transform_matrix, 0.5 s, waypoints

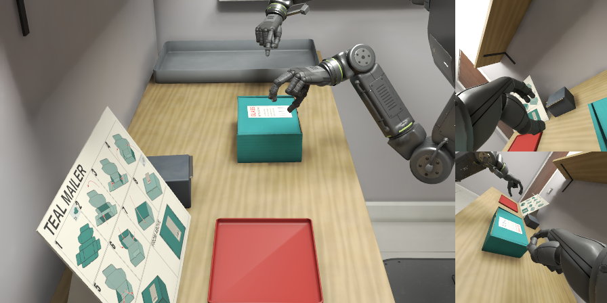R 534 -259 162, 3 30 -95, 43 86 28, 0, tips 28 66 79, 24 92 102, 5 34 54, -8 32 49, -18 31 46. L 517 160 185, 57 29 -77, -69 -34 -64, 45, tips 13 -10 104, 20 -68 105, 5 -68 105, -8 -34 55, -18 -33 50. Camera 570 1424 719, 5 -88 -46, -100 -5 -3
right matrix: -0.900 0.434 0.033 0.534 0.424 0.856 0.297 -0.259 0.101 0.281 -0.954 0.162; gripper: 0.000; thumb: 0.028 0.066 0.079; index: 0.024 0.092 0.102; middle: 0.005 0.034 0.054; ring: -0.008 0.032 0.049; little: -0.018 0.031 0.046
left matrix: 0.445 -0.687 0.574 0.517 -0.896 -0.339 0.288 0.160 -0.003 -0.643 -0.766 0.185; gripper: 0.045; thumb: 0.013 -0.010 0.104; index: 0.020 -0.068 0.105; middle: 0.005 -0.068 0.105; ring: -0.008 -0.034 0.055; little: -0.018 -0.033 0.050

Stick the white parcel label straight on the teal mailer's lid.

right matrix: -0.897 0.442 0.030 0.534 0.431 0.855 0.289 -0.262 0.102 0.272 -0.957 0.163; thumb: 0.028 0.066 0.080; index: 0.024 0.091 0.102; middle: 0.005 0.034 0.055; little: -0.018 0.031 0.045
left matrix: 0.448 -0.686 0.574 0.518 -0.894 -0.340 0.291 0.160 -0.005 -0.644 -0.765 0.185; gripper: 0.046; index: 0.020 -0.068 0.106; ring: -0.008 -0.034 0.056; little: -0.018 -0.033 0.049
